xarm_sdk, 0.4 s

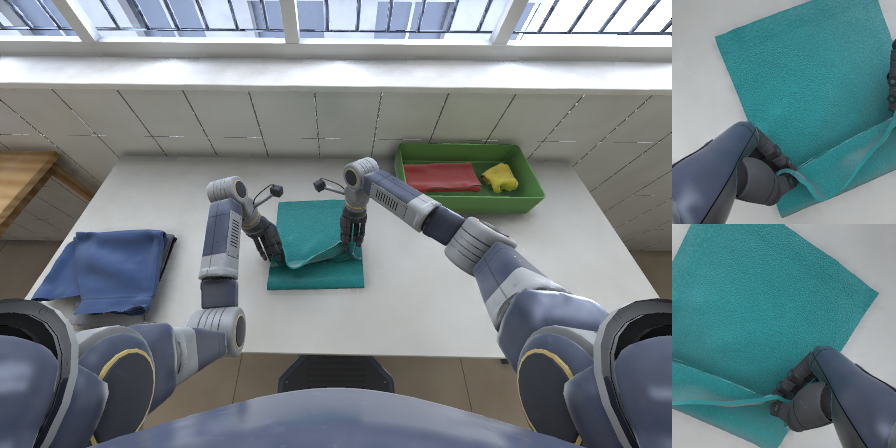R 438 -26 821, -78 11 -61, 62 -1 -79, 2, tips 15 33 125, 21 49 125, 4 51 126, -13 48 122, -28 48 109. L 405 163 826, -69 -39 -61, -64 -5 76, 0, tips 16 -38 125, 21 -50 126, 2 -48 126, -13 -47 122, -27 -49 109. Base. Head 0 58. Camera 103 0 1486, 53 0 -85, 0 -100 0
right.set_servo_cartesian([438.0, -25.6, 821.4, -128.0, -3.2, 84.7])
right.set_gripper_position(13)
right.move_thumb(14.8, 33.2, 125.4)
right.move_index(20.8, 48.8, 125.2)
right.move_middle(4.4, 50.5, 125.5)
right.move_ring(-12.7, 47.5, 122.0)
right.move_little(-27.9, 48.5, 109.4)
left.set_servo_cartesian([404.7, 162.7, 826.4, 128.6, -12.5, -70.6])
left.set_gripper_position(0)
left.move_thumb(15.9, -37.7, 124.6)
left.move_index(21.3, -50.1, 125.6)
left.move_middle(1.9, -47.9, 126.3)
left.move_ring(-12.7, -47.2, 121.8)
left.move_little(-27.2, -49.2, 108.7)
base.move(0.0, 0.0, 0.0)
head.move(0.0, 57.9)

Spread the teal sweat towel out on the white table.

right.set_servo_cartesian([438.8, -25.3, 821.3, -126.5, -3.1, 84.9])
right.set_gripper_position(0)
right.move_thumb(19.6, 70.5, 108.1)
right.move_index(18.4, 30.2, 115.9)
right.move_middle(5.1, 41.7, 121.0)
right.move_ring(-12.7, 47.4, 122.0)
left.set_servo_cartesian([405.7, 163.7, 827.6, 126.3, -14.2, -66.0])
left.move_thumb(19.4, -70.8, 108.4)
left.move_index(18.9, -30.4, 116.5)
left.move_middle(5.2, -37.4, 120.4)
left.move_little(-27.1, -49.2, 108.7)
base.move(0.0, -0.2, 0.0)
